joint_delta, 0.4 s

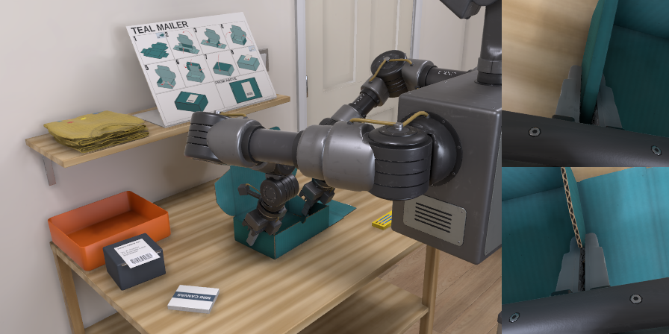R joints 94 3 -126 94 -51 -26 -6, 584 -55 30, 47 4 -88, 10 -100 0, 2. L joints 90 20 -119 105 -61 -37 -1, 567 168 31, 50 4 -87, 10 -99 1, 10. Torso joints 729. Camera -368 898 714, 73 -57 -37, -63 -77 -6

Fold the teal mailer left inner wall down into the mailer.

R497503498498509501489498 L479493493472517495483497 T499
